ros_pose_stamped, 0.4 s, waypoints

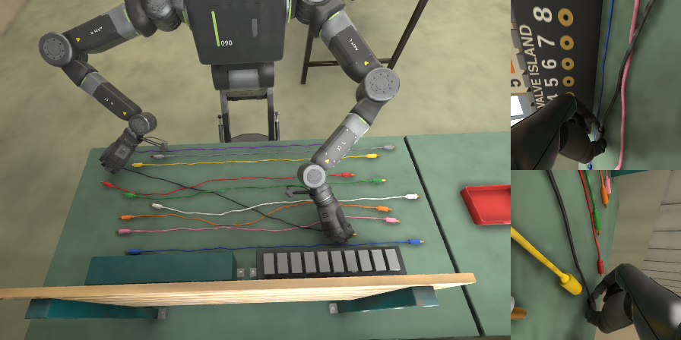R 322 -487 13, -20 -69 -70, 96 -29 2, 8, tips 14 30 125, 15 63 126, 6 43 75, -10 40 66, -22 39 59. L 611 293 13, 15 71 -69, -98 19 -2, 8, tips 14 -30 124, 15 -63 125, 6 -44 74, -10 -40 66, -21 -39 60. Base. Camera 832 32 809, -50 -1 -87, 4 100 -3
right_pose: {position: {x: 0.3215, y: -0.4870, z: 0.0126}, orientation: {x: 0.743, y: 0.544, z: -0.309, w: 0.238}}
right_gripper: {position: 0.0081}
right_thumb: {thumb_x: 0.0141, thumb_y: 0.0300, thumb_z: 0.1246}
right_index: {index_x: 0.0154, index_y: 0.0629, index_z: 0.1255}
right_middle: {middle_x: 0.0063, middle_y: 0.0434, middle_z: 0.0745}
right_ring: {ring_x: -0.0097, ring_y: 0.0404, ring_z: 0.0660}
right_little: {little_x: -0.0217, little_y: 0.0394, little_z: 0.0595}
left_pose: {position: {x: 0.6110, y: 0.2928, z: 0.0127}, orientation: {x: -0.588, y: 0.708, z: 0.242, w: 0.308}}
left_gripper: {position: 0.0085}
left_thumb: {thumb_x: 0.0144, thumb_y: -0.0301, thumb_z: 0.1244}
left_index: {index_x: 0.0154, index_y: -0.0635, index_z: 0.1255}
left_middle: {middle_x: 0.0063, middle_y: -0.0437, middle_z: 0.0738}
left_ring: {ring_x: -0.0097, ring_y: -0.0398, ring_z: 0.0658}
left_little: {little_x: -0.0215, little_y: -0.0390, little_z: 0.0600}
base: {forward: 0.0000, left: 0.0000, turn_left: 0.000}

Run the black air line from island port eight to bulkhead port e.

right_pose: {position: {x: 0.3211, y: -0.4877, z: 0.0124}, orientation: {x: 0.743, y: 0.544, z: -0.309, w: 0.238}}
right_gripper: {position: 0.0005}
right_thumb: {thumb_x: 0.0152, thumb_y: 0.0379, thumb_z: 0.1234}
right_index: {index_x: 0.0164, index_y: 0.0542, index_z: 0.1244}
right_middle: {middle_x: 0.0062, middle_y: 0.0433, middle_z: 0.0745}
right_ring: {ring_x: -0.0098, ring_y: 0.0406, ring_z: 0.0659}
right_little: {little_x: -0.0215, little_y: 0.0394, little_z: 0.0595}
left_pose: {position: {x: 0.6114, y: 0.2940, z: 0.0130}, orientation: {x: -0.588, y: 0.708, z: 0.242, w: 0.308}}
left_gripper: {position: 0.0006}
left_thumb: {thumb_x: 0.0154, thumb_y: -0.0386, thumb_z: 0.1237}
left_index: {index_x: 0.0165, index_y: -0.0541, index_z: 0.1248}
left_little: {little_x: -0.0212, little_y: -0.0393, little_z: 0.0604}
base: {forward: 0.0000, left: -0.0001, turn_left: 0.000}
